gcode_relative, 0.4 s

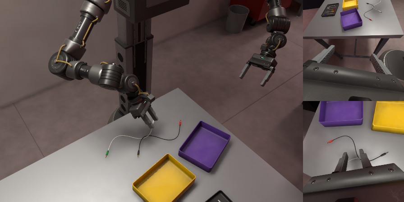R 497 -344 89, 49 28 -83, 50 -87 0, 36. L 611 151 149, 16 -78 -61, -95 6 -32, 110. Base. Camera 1078 -846 995, -54 45 -71, 62 79 3

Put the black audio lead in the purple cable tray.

T1 G91 G1 X16.9 Y6.8 Z-27.1 A0.0 B0.0 C0.5 S29.8
